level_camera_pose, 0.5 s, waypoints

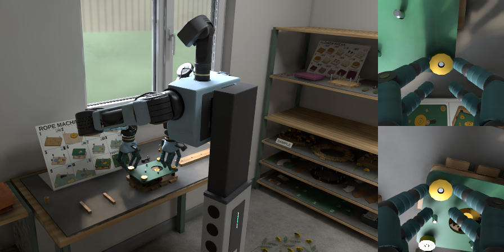R -61 743 1476, 0 100 0, -58 0 -81, 27, tips 19 -22 131, 19 22 131, -19 18 131, -19 -19 130. L -259 743 1452, 0 100 0, -75 0 -66, 26, tips 19 21 131, 19 -21 131, -19 -18 131, -19 19 131. Base. Camera 820, 1 34 94, 100 -4 0
R485686619500600500442500419027t500500500i500500500m500500500r500500500 L435686613500600500425500434026t500500500i500500500m500500500r500500500 B500500500

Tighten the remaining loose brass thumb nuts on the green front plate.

R488686621500600501401500484008t500517494i500475490m500476490r500524491 L439686614500600500400500507008t500485494i500523490m500522490r500478491
